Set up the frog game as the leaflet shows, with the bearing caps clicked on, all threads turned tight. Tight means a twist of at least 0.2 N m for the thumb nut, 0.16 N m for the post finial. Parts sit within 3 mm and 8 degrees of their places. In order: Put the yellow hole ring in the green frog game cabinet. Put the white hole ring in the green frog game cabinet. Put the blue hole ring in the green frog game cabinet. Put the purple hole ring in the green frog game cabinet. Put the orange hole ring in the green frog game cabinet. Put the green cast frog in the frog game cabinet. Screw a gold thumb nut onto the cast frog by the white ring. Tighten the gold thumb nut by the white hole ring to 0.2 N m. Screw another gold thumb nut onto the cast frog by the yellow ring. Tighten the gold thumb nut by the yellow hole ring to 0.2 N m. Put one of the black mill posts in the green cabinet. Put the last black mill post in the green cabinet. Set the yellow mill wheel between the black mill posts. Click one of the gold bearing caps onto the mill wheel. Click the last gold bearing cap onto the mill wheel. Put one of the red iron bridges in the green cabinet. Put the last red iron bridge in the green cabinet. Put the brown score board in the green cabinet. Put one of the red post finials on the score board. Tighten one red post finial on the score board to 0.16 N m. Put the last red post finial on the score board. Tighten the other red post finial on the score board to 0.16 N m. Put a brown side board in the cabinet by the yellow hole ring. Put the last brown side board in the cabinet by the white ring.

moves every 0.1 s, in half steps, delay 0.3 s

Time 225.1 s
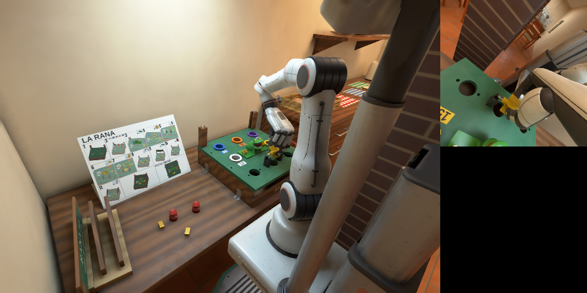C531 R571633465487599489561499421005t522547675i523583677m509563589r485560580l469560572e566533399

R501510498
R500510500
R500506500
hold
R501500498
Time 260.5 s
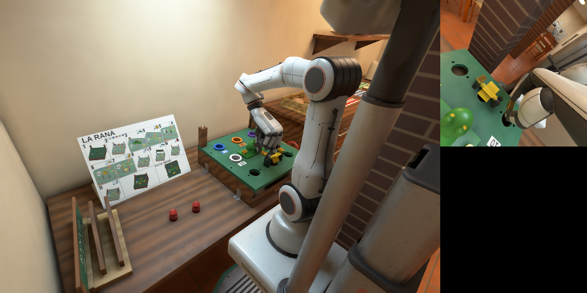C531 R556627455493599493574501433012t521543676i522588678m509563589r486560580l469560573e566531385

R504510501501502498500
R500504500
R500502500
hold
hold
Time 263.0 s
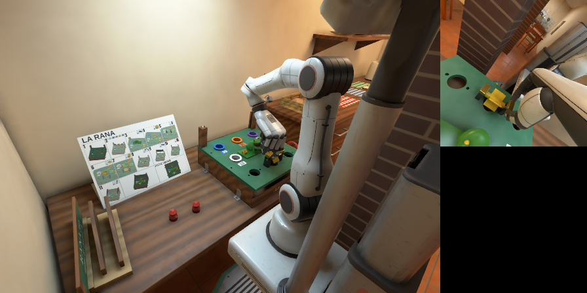C531 R561632458497600495564498423012t521543676i522588678m509563589r486560580l469560573e565532391

R500506500t502526492i504475491r500501500
R500510500t504539485i507463484m500500501
R501514498t504540484i507461483
R501518498t505542483i508459482m500501500
R501520498t505541484r499501499
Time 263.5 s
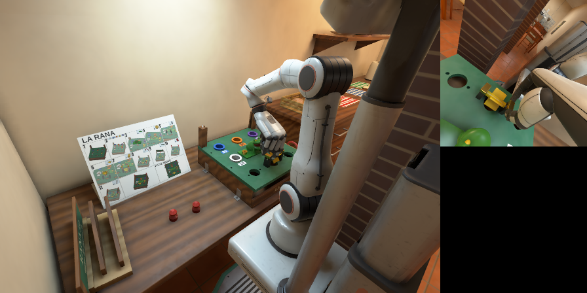C531 R561633458496600495564498423011t521543676i522588678m509563589r486560580l469560573e565532391

R501522498
R501526498
hold
R499526498
R499524498
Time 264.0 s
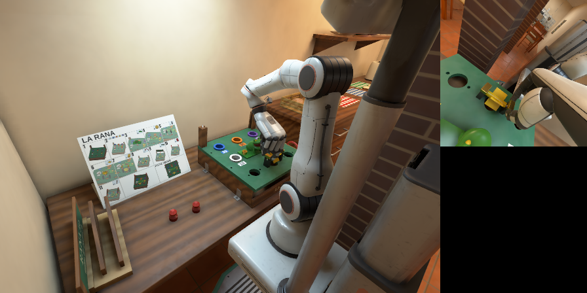C531 R562634458496600496564499423011t520544676i522588678m509564589r485561580l469560572e565532392

R499518498
R501512498
R501506498
R499500498
R499494498
R501490498
R502488501
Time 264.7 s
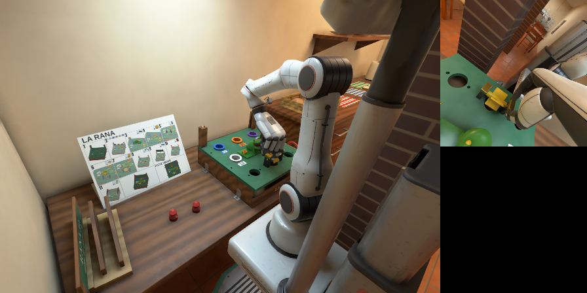C531 R562634458496600495564499423011t520544676i522588678m509564589r485561580l469560572e565532392

R500490500
hold
hold
hold
hold
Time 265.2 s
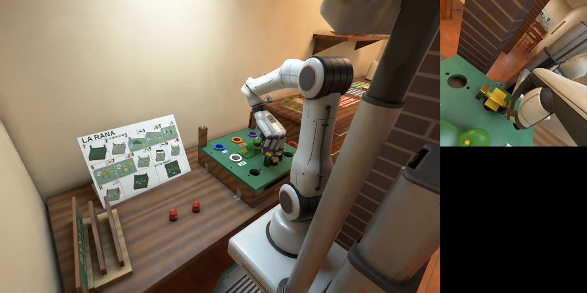C531 R561632458496600495564498423011t520544676i522588678m509564589r485561580l469560572e565532391

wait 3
R502500501
R502504501
R501506498
R501504498
hold
R500500500
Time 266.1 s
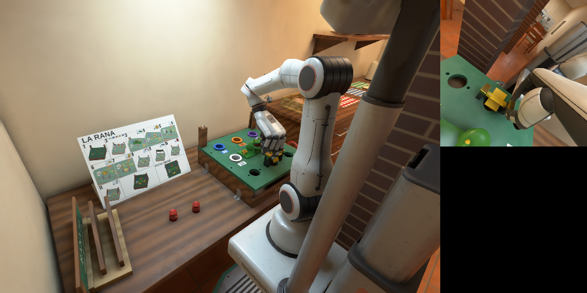C531 R562633458496600495564498423011t520544676i522588678m509564589r485561580l469560572e565532391

hold
R501498498
hold
Rt504532489i506468488
Rt501511497i502489497
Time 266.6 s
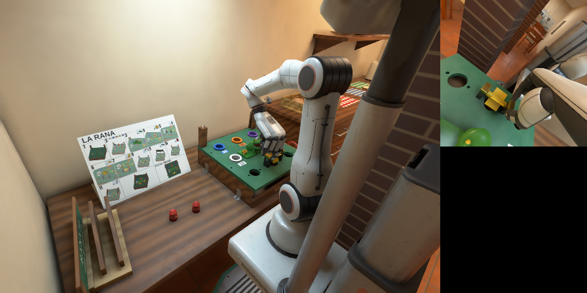C531 R561634458496600495564498423011t520544676i522588678m509564589r485561580l469560572e565532392

R500496500t500499500i499500500
Ri498501500
R500496500t500499500i499502500
R501494498t500499499i500502499
R501490498t500495499i500505499m500499502r500499502l500499502
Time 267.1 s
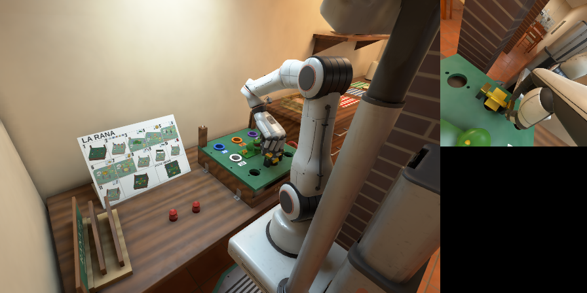C531 R561634458496600495564498423013t520542676i522589678m509564589r485561580l469560572e565532391

R501480498t501490500i500509500m500501505r500500505l500500504
R500466500m500499507r500499506l500498505
R500458500t501496501m499498511r501495507l501497508
R502456499m499498511r501496506
R502468499m500498506r500498506l501500504
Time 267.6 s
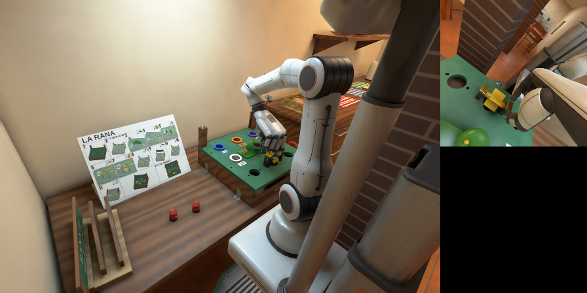C531 R561631458496600495564498423022t520536676i522595678m509564591r485560582l468559574e565532390

R500482500t500501500m500500503r500501505l501500502
R500494500m500500502r500500503l501500502
R500498500r500500502
Rl500499501
hold
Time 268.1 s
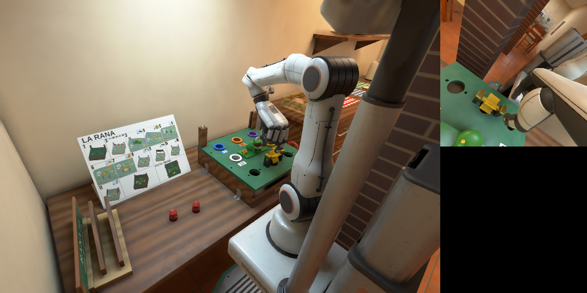C531 R561622458496600495564499423027t521533677i522600678m509561603r486557592l469556583e566531388

hold
Rt500495501i500507501m500500506
Rt500481503i500523503m498507532
Rt500464501i506536501m497538561
Rt500459498i507533499m498567562
Rt500470496i508524496m502578538
Ri507513497m502547511
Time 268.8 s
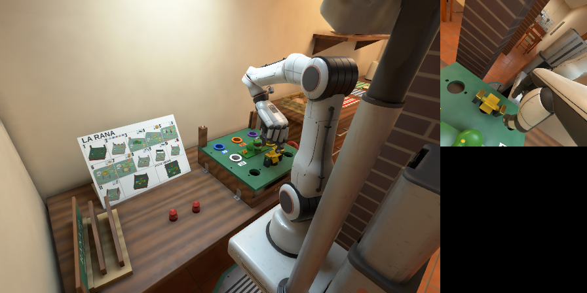C531 R561622458496600495564498423038t521526678i522610680m508561615r486557594l469555584e566531388

Rm502526501
Rm501509500
Rt500502501i501496501m500495500
R503500503t500508502i500490501m500488500
R508498509500496500500t500513502i500487501m500488500
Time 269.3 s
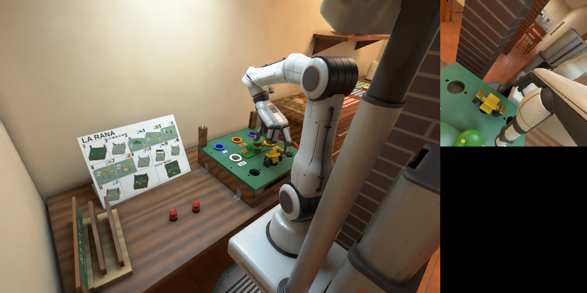C531 R561622458496600495564498423136t521485675i533648677m509644678r486557594l469555584e566531388

R518498522500486500500t500513501i500489500m500489500
R529498536502478501500i500490500m500488500
R537498551502472499500i500490500m500488500
R543498559502466499500t500503498i500490500m500488500
R546500562502464499500t500509499i500490499m500488500
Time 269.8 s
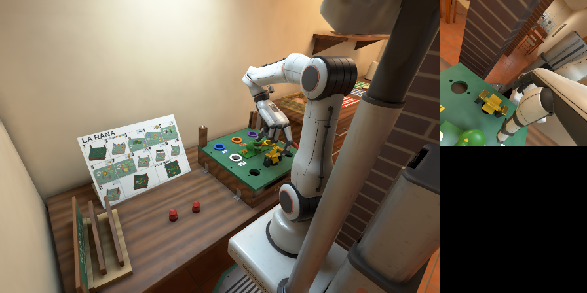C531 R563621461497600495567498426117t521496678i534634678m509634678r486557594l469555584e566531389

R548500563503464497500t500510500i500490500m500488500
R546506562503464497500t500512500i500489500m500488500
R546510562504464499500t500512500i500488500m500488500
R546516562504464499500t500511500i500488500m500488500
R546522562505464497500t500511500i500488500m500488500
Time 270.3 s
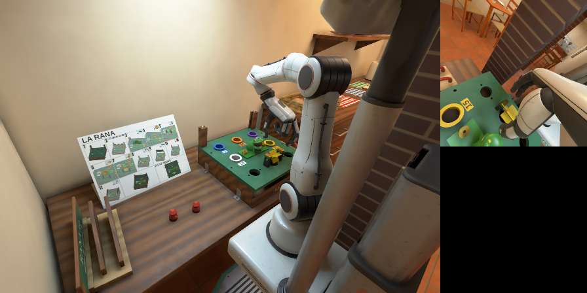C531 R575622477498600494587499451087t521508677i533618678m509614678r486557594l469555584e566532394

R546526562505464497500t500511500i500488500m500489500
R546528562506462500500t500511500i500489500m500495500
R546530562506464500500t500511500i500494500m500497500
R546528560506464500500t500511500i500496500
R546528562504464499500t500503499i500497499m500497499l501500500
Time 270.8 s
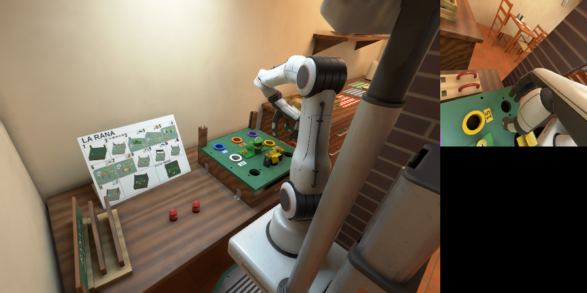C531 R588627494500600495599499483051t521525677i534600678m509595678r486557594l469555584e566534399

R546526562504464499500t501514497i499491498m500492497r500501497l501501498
R546528562506464500500t500503500i501500500m501500500r500501500l501500500
R548528563506464500500t501508499i500498500m500498500r500500499l500500499
R548528563506464500500t501516496i499494498m500495498r500500497l500500497
R546528560506464500500t500498501i500502501m500502501r500500501l500500501
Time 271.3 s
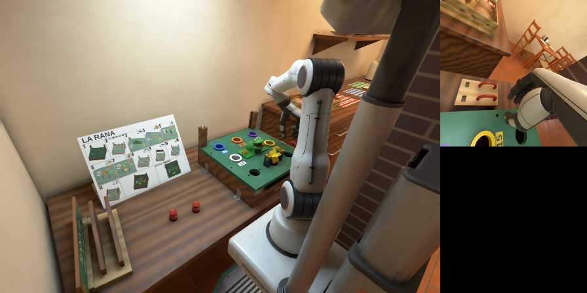C531 R601635512500600496598500518030t521538676i533590677m509590677r486557593l470556584e569535406

R543530557506466500500
R540530554506468500500i501507502
R530532538506478502500
R518530522504486501500m500501500
R507520511
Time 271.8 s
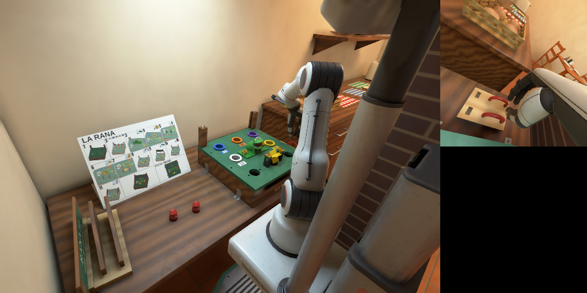C531 R614644529500600498587501550024t522545676i533590678m509590678r486557593l470556584e575539414

R503510503
R501502498504500499500
hold
hold
R498498499
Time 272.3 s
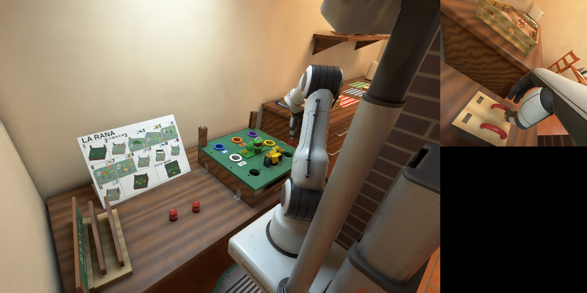C531 R619651535499600500580501561030t522541677i534592678m509592678r486557594l470556584e578542420

hold
hold
hold
R499496498
hold
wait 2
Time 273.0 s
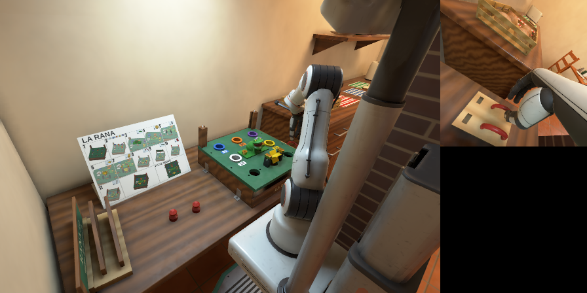C531 R619651535500600501580500561030t522541677i534592678m509592678r486557594l470556584e578542419

R499502498
R499508498
R499520498
R499530498
R499528498
R499520498
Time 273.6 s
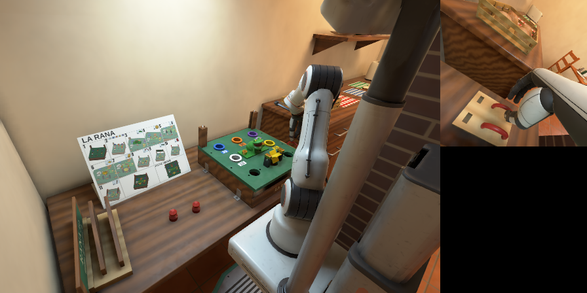C531 R619652535499600501580500561030t522541677i534592678m509592678r486557594l470556584e578542419

R499512498
R501506498
hold
hold
hold
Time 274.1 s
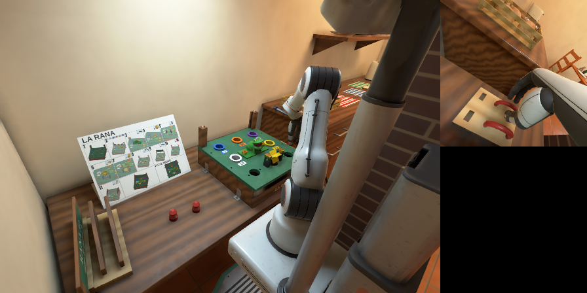C531 R619659535500600501580500561030t522541677i534592678m509592678r486557594l470556584e578544422

hold
Rt500503500i500496500m500497500
Rt500506500i500494500m500495500
Ri500494500m500495500
Rt500505500i500493500m500494500
Rt500504500i500494500m500495500
Rt500504500i500493500m500494500
